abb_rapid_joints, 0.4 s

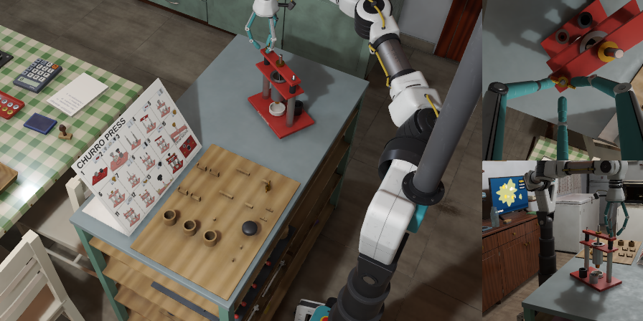R joints 109 51 -117 42 -74 91 83, 636 -526 262, -1 0 -100, 9 100 0, 28, tips 0 -20 200, 19 10 200, -18 10 199. Torso joints 459. Base. Camera -22 767 1461, 31 -54 -78, -87 -50 0
MoveAbsJ [109.2,50.7,-116.5,41.5,-73.8,91.3,83.4], vmax, fine, tool0;
g_MoveTo 28.3;
Set_thumb [0.0,-20.1,199.5];
Set_index [19.0,10.2,200.0];
Set_middle [-17.5,9.8,199.4];
Set_torso [459.4];
Set_base [0.0,0.0,0.0];

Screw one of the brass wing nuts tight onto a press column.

MoveAbsJ [110.2,50.5,-119.3,41.3,-71.9,90.6,101.8], vmax, fine, tool0;
g_MoveTo 25.5;
Set_thumb [0.0,-22.5,199.8];
Set_index [9.9,11.2,198.0];
Set_middle [-17.1,9.1,199.3];
Set_base [0.0,0.1,0.0];
